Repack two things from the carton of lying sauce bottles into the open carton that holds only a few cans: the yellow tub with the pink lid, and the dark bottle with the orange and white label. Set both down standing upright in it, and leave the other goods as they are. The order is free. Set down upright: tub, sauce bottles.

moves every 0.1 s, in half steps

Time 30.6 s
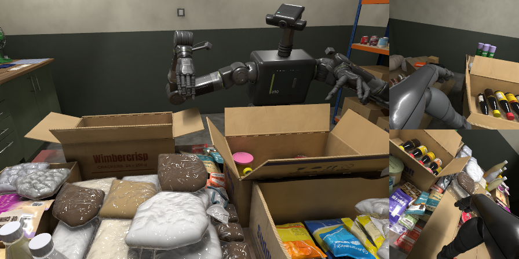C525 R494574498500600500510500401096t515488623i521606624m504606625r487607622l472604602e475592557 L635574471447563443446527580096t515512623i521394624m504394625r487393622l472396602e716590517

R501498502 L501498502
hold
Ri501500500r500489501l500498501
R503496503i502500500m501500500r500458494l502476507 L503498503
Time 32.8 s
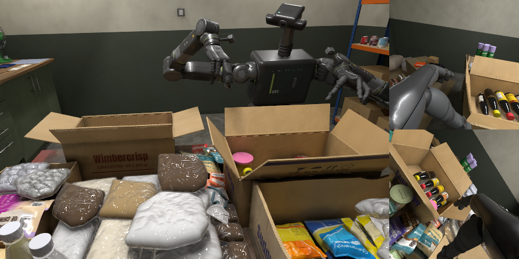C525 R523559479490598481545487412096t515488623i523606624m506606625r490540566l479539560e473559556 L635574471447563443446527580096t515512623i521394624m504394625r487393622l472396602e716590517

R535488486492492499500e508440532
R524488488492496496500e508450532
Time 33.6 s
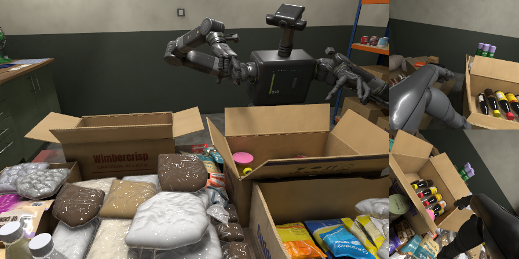C525 R529557475493597475548481414096t515488623i523606624m506606625r490540566l479539560e476545564 L635574471447563443446527580096t515512623i521394624m504394625r487393622l472396602e715590517

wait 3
R504496505
R504494505
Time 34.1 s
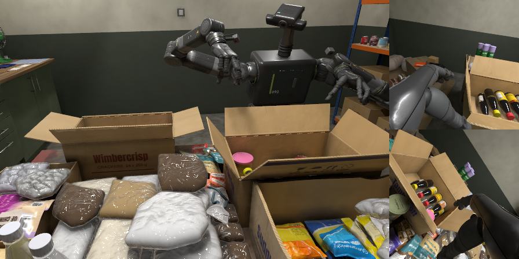C525 R529557475493597475548481414096t515488623i523606624m506606625r490540566l479539560e476545564 L635574471447563443446527580096t515512623i521394624m504394625r487393622l472396602e715590517

hold
R503496503
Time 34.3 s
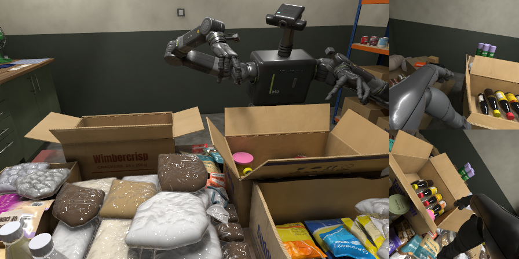C525 R529557475493597475548481414096t515488623i523606624m506606625r490540566l479539560e476545564 L635574471447563443446527580096t515512623i521394624m504394625r487393622l472396602e715590517

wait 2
R505500496500506500500t500504501i500493501m500496500
R507500489500514500500i500492501m500495500
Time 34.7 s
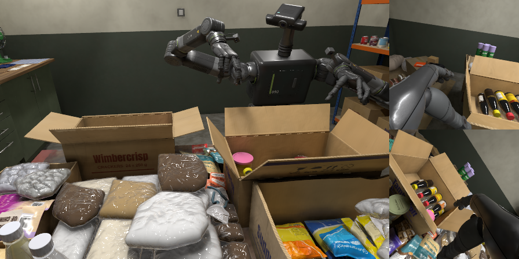C525 R529557475493597475547481414096t515489623i523604625m506605625r490540566l479539560e476544564 L635574471447563443446527580096t515512623i521394624m504394625r487393622l472396602e715590517

R509502480502520499500t500504501m500495500
R512502474503526500500t500505501m500495500
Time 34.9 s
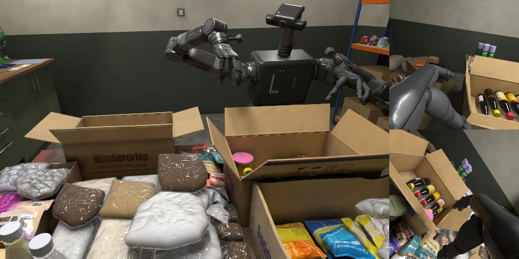C525 R530558473491597476541482411093t515492624i523598625m506602625r490540566l479539560e478539564 L635574471447563443446527580096t515512623i521394624m504394625r487393622l472396602e715590517

R513504469504532499500i500499500m500499500
R513506466504534499500t500510502i500495501m500496501r500500498l500500498
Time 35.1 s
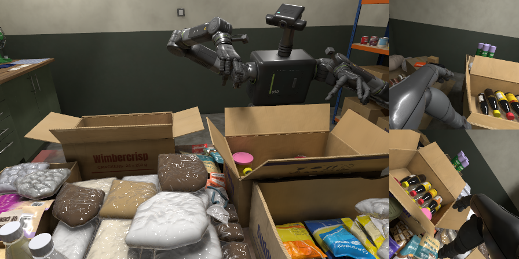C525 R531558470489597479530483406089t515495625i523597625m506599625r490540566l479539560e482531563 L635574471447563443446527580096t515512623i521394624m504394625r487393622l472396602e715590517

R513506463504536499500t500501500i501499500m500499500r500500499l500500499
R512506461503538500500t500505501i500497501m500496500r500500499
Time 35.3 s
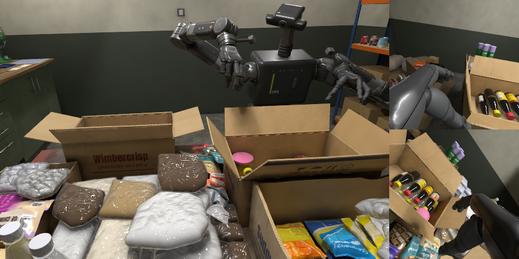C525 R532559466487598483519485403082t515499626i523595626m506598626r490540565l479539559e487523561 L635574471447563443446527580096t515512623i521394624m504394625r487393622l472396602e715590517

R515506462503540500500t500497499i500503500m500500499r500500501l500500501
R515506462503538500500t500501500i499500500m500499500e560442456
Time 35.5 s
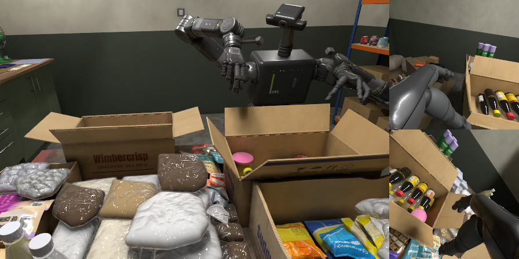C525 R533560462485598486505487401082t515499626i523595626m506597625r490540565l478539559e494516557 L635574471447563443446527580096t515512623i521394624m504394625r487393622l472396602e715590517

R513506463504538499500t500505500i500497500m500497500r500501498l501500498e552462447
R512506464504538499500t500498499i500501499m500501500r500500501l501500500e544476440
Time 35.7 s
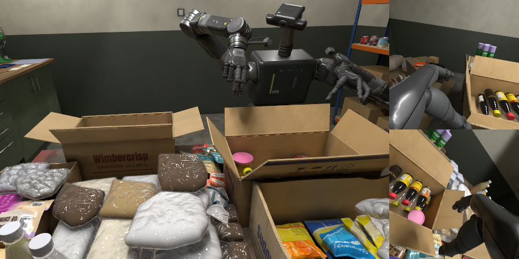C525 R534561458483598490491488401081t515500625i523594626m506596625r490540565l478539559e499511552 L635574471447563443446527580096t515512623i521394624m504394625r487393622l472396602e715590517

R511506463504538499500m500501500r500500501e543482436
R513504463504538499500e545486435
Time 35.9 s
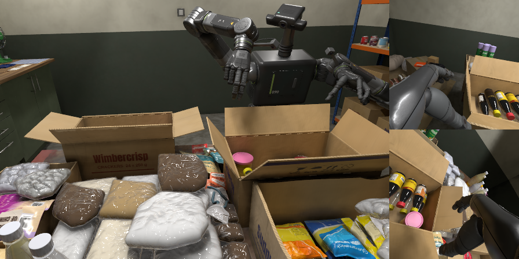C525 R535562454483598494478490403083t515498625i523596625m506597625r490540566l479539559e503509546 L635574471447563443446527580096t515512623i521394624m504394625r487393622l472396602e715590517

R513506463504538499500e545494432
R513508463504538499500e545500429
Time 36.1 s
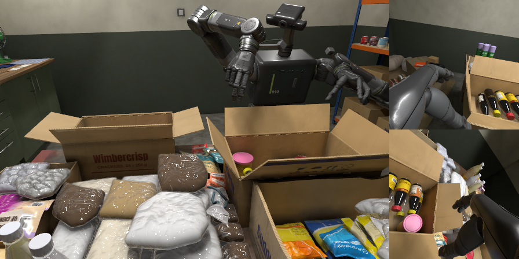C525 R537563450482598498465492407086t515496624i523597625m506597625r490540566l479539559e508508539 L635574471447563443446527580096t515512623i521394624m504394625r487393622l472396602e715590517

R514512460503538500500e542506429
R512520461503538500500e537520423
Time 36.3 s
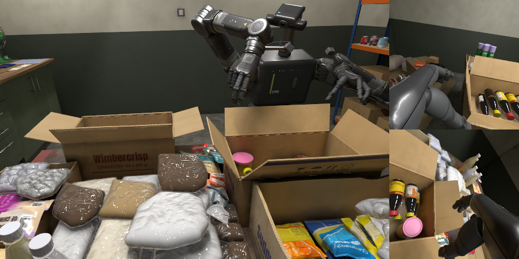C525 R538564446483598502452494412086t515496624i523597625m506597625r490540566l479539559e512509532 L635574471447563443446527580096t515512623i521394624m504394625r487393622l472396602e715590517

R512546461504536499500e526540416
R512572464504532499500e515556415
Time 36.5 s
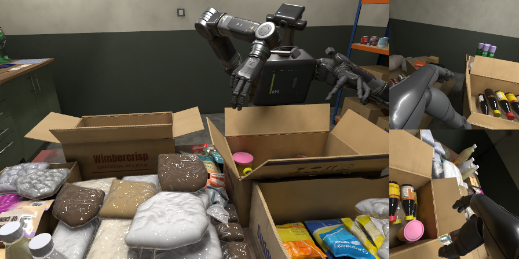C525 R539568442484598506441495419086t515496624i523597625m506597625r490540566l479539559e515512524 L635574471447563443446527580096t515512623i521394624m504394625r487393622l472396602e715590517

R511592473503522500500e499568423
R509596482500512500500e485574437
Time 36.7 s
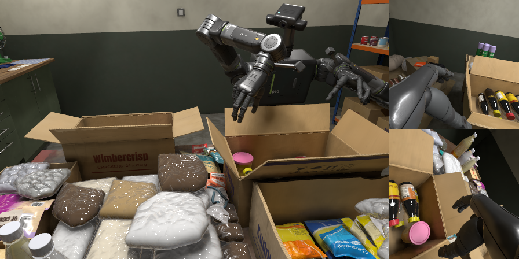C525 R541578438484598509434496425086t515496624i523597625m506597625r490540566l479539559e515519515 L635574471447563443446527580096t515512623i521394624m504394625r487393622l472396602e715590517

R505588493e476574452
R504574499500502500500e477570462
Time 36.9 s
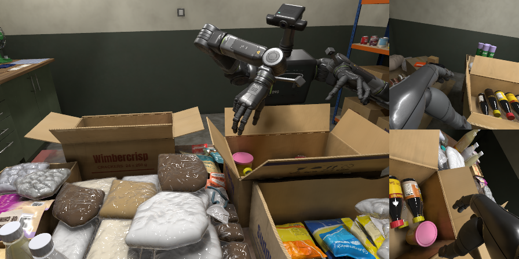C525 R541587437484598509433496426086t515496624i523597625m506597625r490540566l479539559e513527510 L635574471447563443446527580096t515512623i521394624m504394625r487393622l472396602e715590516

R503554500e484552474
R503538500e492534484
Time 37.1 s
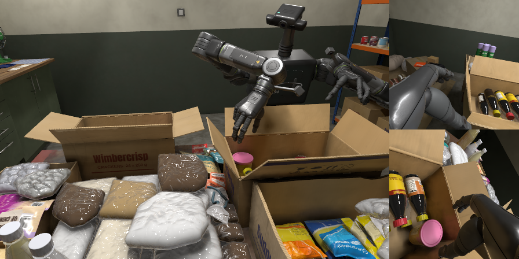C525 R541592437484598509432496426086t515496624i523597625m506597625r490540566l479539559e511532508 L635574471447563443446527580096t515512623i521394624m504394625r487393622l472396602e715590516

R503520500
R501506502
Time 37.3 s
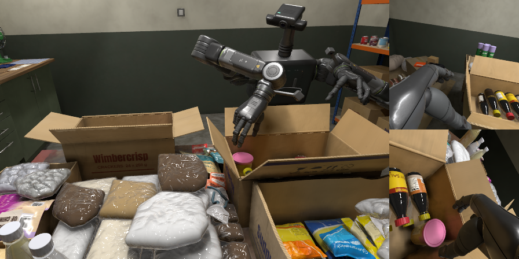C525 R541596437484598509432496426086t515496624i523597625m506597625r490540566l479539559e511534507 L635574471447563443446527580096t515512623i521394624m504394625r487393622l472396602e715590516

hold
hold
hold
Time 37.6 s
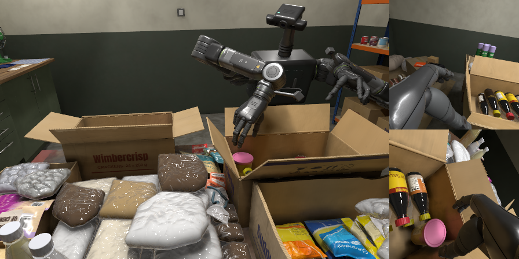C525 R541596437484598509432496426086t515496624i523597625m506597625r490540566l479539559e511534507 L635574471447563443446527580096t515512623i521394624m504394625r487393622l472396602e715590516

hold
R498498501
hold
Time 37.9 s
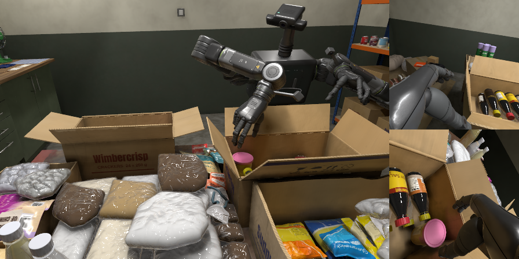C525 R541596437484598509432496426086t515496624i523597625m506597625r490540566l479539559e511534507 L635574471447563443446527580096t515512623i521394624m504394625r487393622l472396602e715590516

hold
hold
R496512508
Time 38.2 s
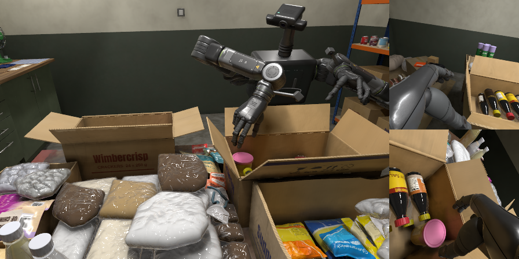C525 R541597437484598509432496426086t515496624i523597625m506597625r490540566l479539559e510534507 L635574471447563443446527580096t515512623i521394624m504394625r487393622l472396602e715590516

R492528512
R492552512
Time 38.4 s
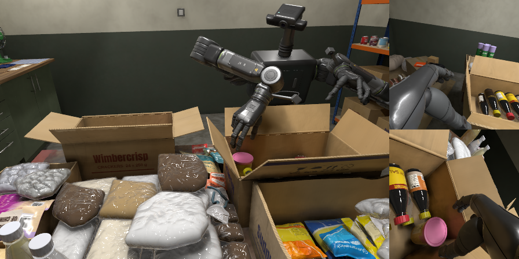C525 R540600438484598509432496426086t515496624i523597625m506597625r490540566l479539559e509535507 L635574471447563443446527580096t515512623i521394624m504394625r487393622l472396602e715590517

R495566509
R498572507
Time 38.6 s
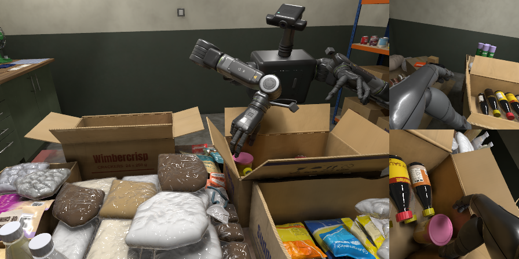C525 R540608439484598509433496426086t515496624i523597625m506597625r490540566l479539559e509538506 L635574471447563443446527580096t515512623i521394624m504394625r487393622l472396602e715590517

R498568504
R500556503m500501500
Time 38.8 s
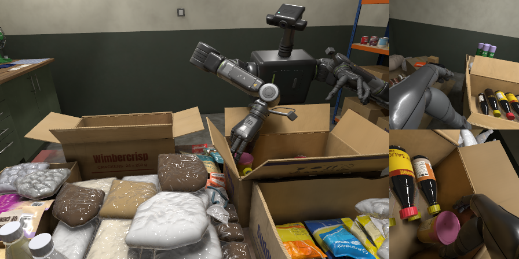C525 R540613439484598509433496426085t515496624i523597625m506596625r490540566l479539559e509540504 L635574471447563443446527580096t515512623i521394624m504394625r487393622l472396602e715590517

R500540503
R500520503
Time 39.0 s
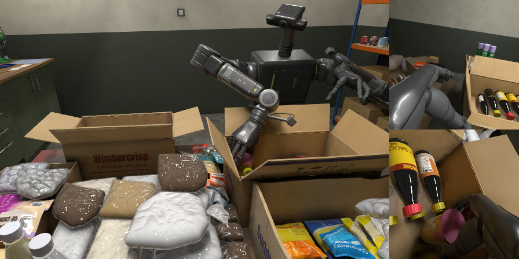C525 R540619439484598509433496426086t515496624i523597625m507597625r490540566l479539559e509542503 L635574471447563443446527580096t515512623i521394624m504394625r487393622l472396602e715590516

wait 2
Rm500502499
hold
Rm499502500
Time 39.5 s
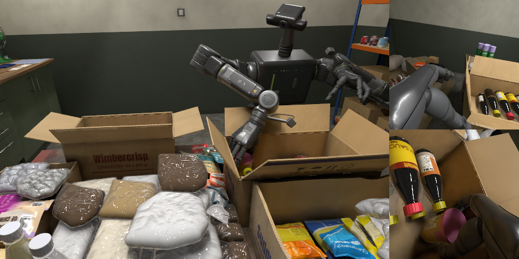C525 R540619439484598509433496426086t515496624i523597625m507597625r490540566l479539559e509542503 L635574471447563443446527580096t515512623i521394624m504394625r487393622l472396602e715590516

Rt500504500i500495500m499497500
Rt500506500i500494500m500495500
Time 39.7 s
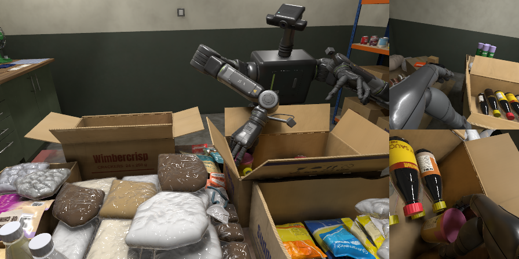C525 R540619439484598509433496426081t515498624i523594625m506595625r490540566l479539559e509542503 L635574471447563443446527580096t515512623i521394624m504394625r487393622l472396602e715590516

Rt500506500i500494500m500495500
Rt500506500i500494500m500495500
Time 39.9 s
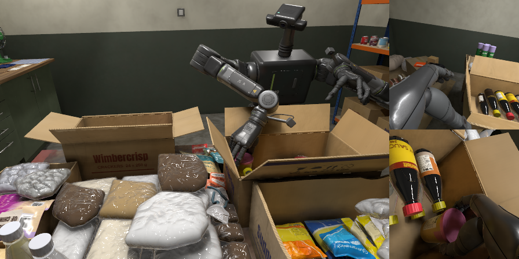C525 R539619439484598509432496426074t515502624i523591625m506592625r490540566l479539559e509543503 L635574471447563443446527580096t515512623i521394624m504394625r487393622l472396602e715590516

Rt500506500i500494500m500495500
Rt500506500i501494500m500495500
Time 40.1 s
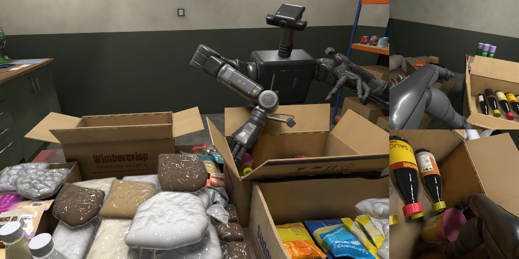C525 R539619439484598509432496426067t515505624i523587625m506589625r490540566l479539559e509543503 L635574471447563443446527580096t515512623i521394624m504394625r487393622l472396602e715590516

Rt499500500i501494500m500495500
Rt500499500i500499500m500495500
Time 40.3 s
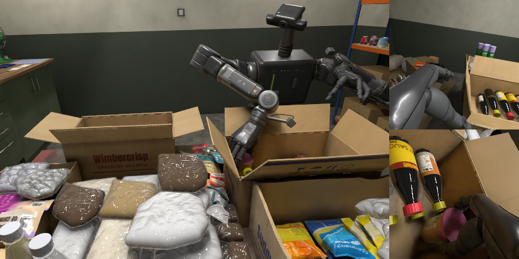C525 R539619439484598509432496426065t515505624i524585625m506586625r490540566l479539559e509543503 L635574471447563443446527580096t515512623i521394624m504394625r487393622l472396602e715590516

Rm500495500
Rm500495500
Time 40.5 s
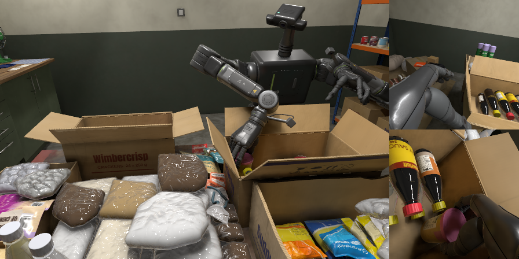C525 R539619439484598509432496426065t515504624i524585625m506583625r490540566l479539559e509543503 L635574471447563443446527580096t515512623i521394624m504394625r487393622l472396602e715590516

Rt500503500i500499500m500500501
Rt500511500i500495500m500497499r500500498l500500499
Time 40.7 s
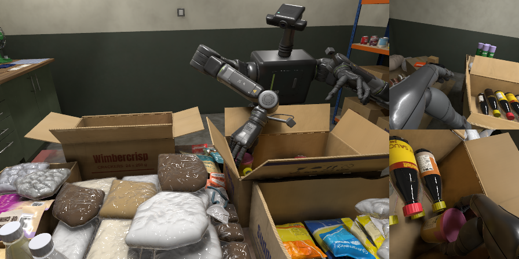C525 R539619439484598509432496426065t515504624i524585625m506584626r490540566l479539559e509543503 L635574471447563443446527580096t515512623i521394624m504394625r487393622l472396602e715590516

Rt500519500i500491500m500493499r500500497l500500497
Rt501522499i499489500m500490498
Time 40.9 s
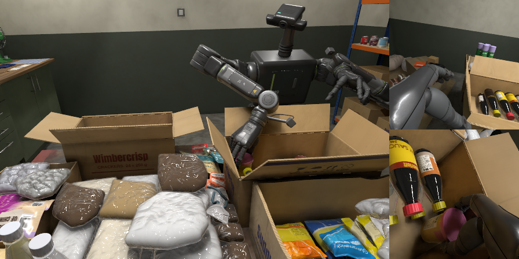C525 R539619439484598509432496426061t515507624i524584625m506583625r490540564l479539558e509543503 L635574471447563443446527580096t515512623i521394624m504394625r487393622l472396602e715590516

R501492502r500500497l501500497
R501476502t501521498i499487499m500488498r500500497
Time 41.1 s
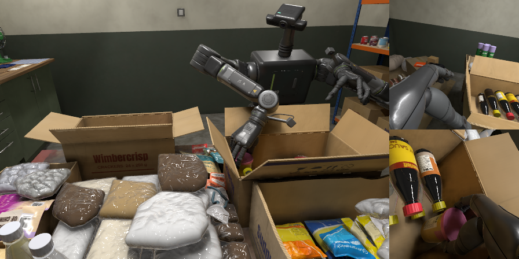C525 R540619439484598509432496426061t515508624i524584625m506583625r490540562l479539556e509542503 L635574471447563443446527580096t515512623i521394624m504394625r487393622l472396602e715590516

R502460499l501501498
R502452499r500500497l500500498e496488508
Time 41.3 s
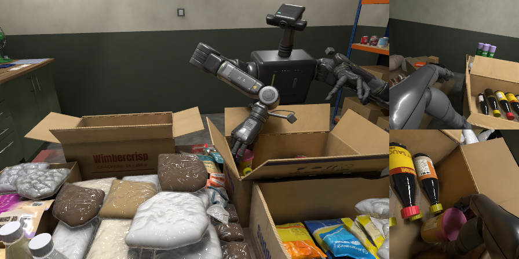C525 R540614439484598509432496426060t515508624i524583625m507583625r490540561l479540555e509541504 L635574471447563443446527580096t515512623i521394624m504394625r487393622l472396602e715590516

R500458500
R500474500r500501497l500500498
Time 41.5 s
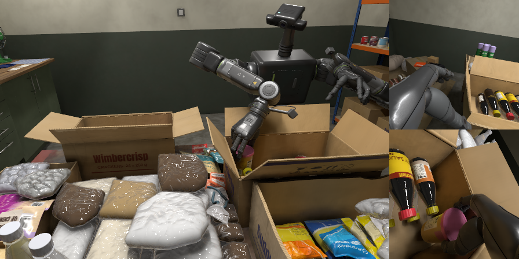C525 R540611438484598509433496426060t515508624i524583625m507583625r490540559l479540554e509540505 L635574471447563443446527580096t515512623i521394624m504394625r487393622l472396602e715590517

hold
R501496502
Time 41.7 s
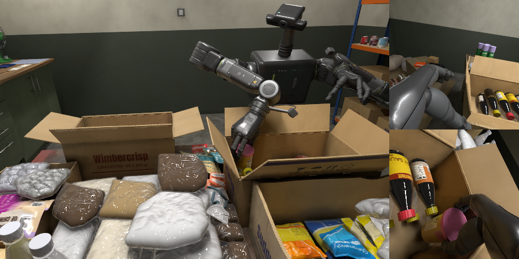C525 R540610438484598509433496426060t515508624i524583625m507583625r490541558l479540553e509540505 L635574471447563443446527580096t515512623i521394624m504394625r487393622l472396602e715590517

Rr500501498l500501499
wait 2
Rr499501499l500501499
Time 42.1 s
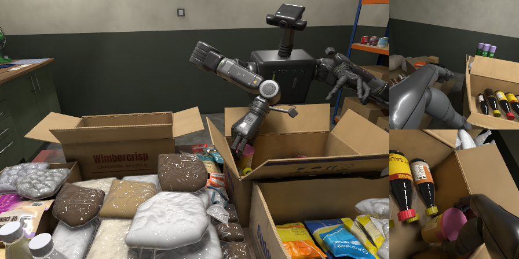C525 R540610438484598509432496426060t515508624i524583625m507583625r490541557l478541552e509540505 L635574471447563443446527580096t515512623i521394624m504394625r487393622l472396602e715590517

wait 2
R500478503
R500456503
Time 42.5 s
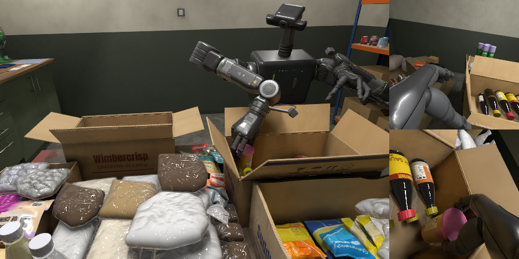C525 R540610438484598509432496426060t515508624i524583625m507583625r490542556l478542551e509539505 L635574471447563443446527580096t515512623i521394624m504394625r487393622l472396602e715590517

R500432503
R500418503
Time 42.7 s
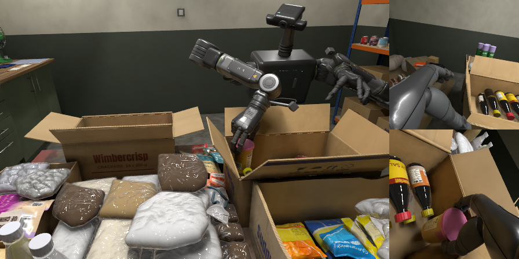C525 R539603438484598509432496426060t515508624i524583625m507583625r490542556l478542551e509537507 L635574471447563443446527580096t515512623i521394624m504394625r487393622l472396602e715590517

R498402501
R498390501e504468517
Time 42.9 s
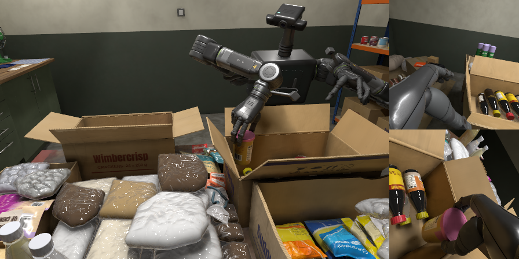C525 R539597439485598509432496426060t515508624i524583625m507583625r490542556l478542551e509533509 L635574471447563443446527580096t515512623i521394624m504394625r487393622l472396602e715590517

R494384505
R489384512498498501500
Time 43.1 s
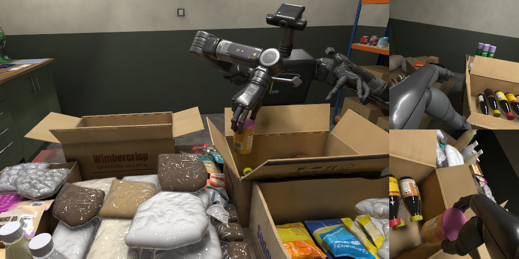C525 R539583439485598509432496426060t515508624i524583625m507583625r490542556l478542551e509530511 L635574471447563443446527580096t515512623i521394624m504394625r487393622l472396602e715590517

R475390526493498504500
R459402542488500505500
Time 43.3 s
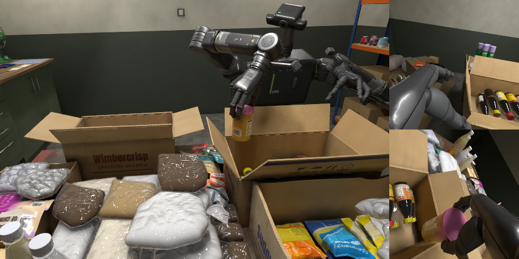C525 R537574440484598508433495426060t515508624i524583625m507583625r490542556l478542551e508526515 L635574471447563443446527580096t515512623i521394624m504394625r487393622l472396602e715590517

R442422558484502506500
R428440567482502507500
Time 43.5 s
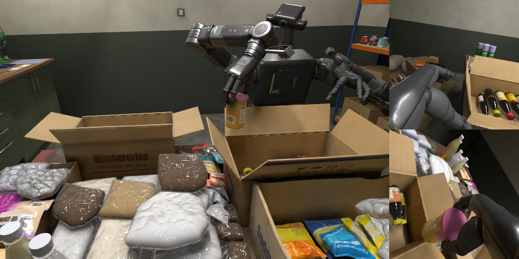C525 R533565444483598503433491426060t515508624i524583625m507583625r490542556l478542551e502524522 L635574471447563443446527580096t515512623i521394624m504394625r487393622l472396602e715590517

R417458569484502506500e425530572
R409468562487502506500
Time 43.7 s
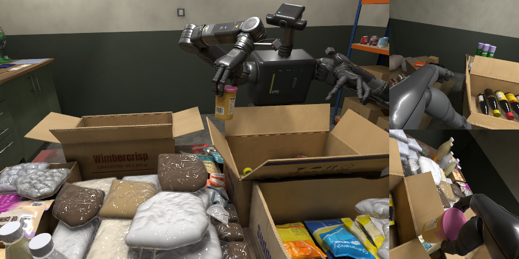C525 R522559453480598495433483428060t515508624i524583625m507583625r490542556l478542551e495527530 L635574471447563443446527580096t515512623i521394624m504394625r487393622l472396602e715590517

R401482550492506506500
R397490539497508505500
